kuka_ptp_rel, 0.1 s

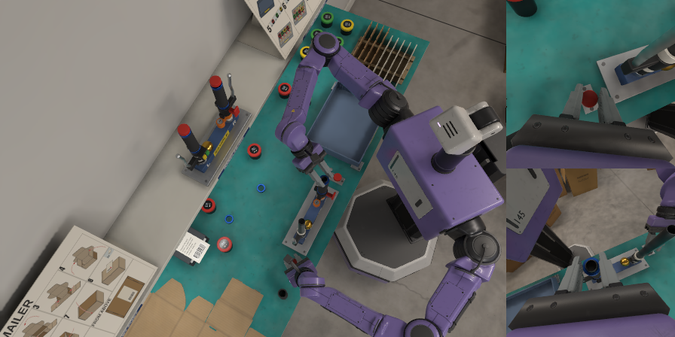R joints 117 74 75 126 117 87 -91, 344 -138 261, -27 66 -70, 92 39 0, 32. L joints 91 36 69 91 102 47 -54, 542 35 40, 8 -57 -82, -99 -14 0, 31. Torso joints 718. Base. Camera 605 214 1556, -4 -35 -94, -92 39 -10

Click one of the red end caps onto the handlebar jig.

R: PTP_REL {A1 0.12, A2 -0.06, A3 0.03, A4 0.03, A5 -0.12, A6 0.09, A7 0.16}
R: GRIP(45.0)
L: PTP_REL {A1 0.01, A2 0.04, A3 -0.01, A4 0.06, A5 -0.01, A6 -0.02, A7 0.02}
L: GRIP(0.0)
